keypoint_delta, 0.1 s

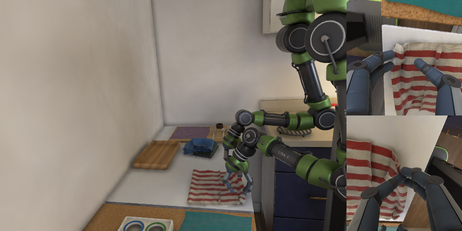R 251 578 1074, 9 100 -2, 99 -9 12, 0, tips 0 -6 145, 12 3 146, -12 6 147. L 217 587 872, 3 100 -1, -98 3 20, 34, tips 0 26 145, 12 -25 147, -12 -25 147. Base. Camera 644, -2 27 96, 100 9 0

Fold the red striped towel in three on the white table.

R500500500t500529481i500477486m500476487 L509511499497499500489502501t500499500i500500500m500501500 B500500500
